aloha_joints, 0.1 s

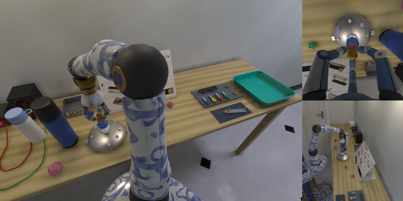R joints 61 14 51 110 -12 61 -25, 437 -114 1044, 1 -1 -100, 94 33 1, 33, tips 0 -24 147, 21 12 146, -21 12 147. Torso joints 535. Base. Camera -11 86 1562, 43 -57 -70, -80 -60 0
[1.063, 0.239, 0.882, 1.917, -0.214, 1.067, -0.431, 0.23, 0.000, -0.024, 0.147, 0.021, 0.012, 0.146, -0.021, 0.012, 0.147, 0.535, 0.000, 0.000, 0.000]

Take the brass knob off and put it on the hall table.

[0.991, 0.223, 0.799, 1.916, -0.193, 1.066, 0.022, 0.23, 0.000, -0.024, 0.147, 0.021, 0.012, 0.147, -0.021, 0.012, 0.147, 0.535, 0.000, 0.000, 0.000]
